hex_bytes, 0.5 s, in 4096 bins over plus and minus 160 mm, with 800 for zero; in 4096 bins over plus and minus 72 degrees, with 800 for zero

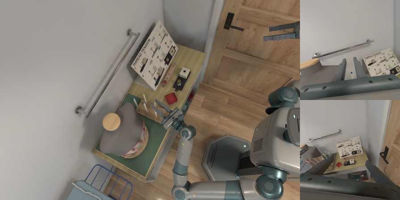R 561 940 761, -81 50 32, 54 38 76, 128. L -105 1051 413, -70 8 71, 72 7 69, 29. Base. Camera 1571, -12 92 38, 99 13 0

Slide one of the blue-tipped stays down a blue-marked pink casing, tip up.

8008008008008008000005847A7846922517715C50800800800
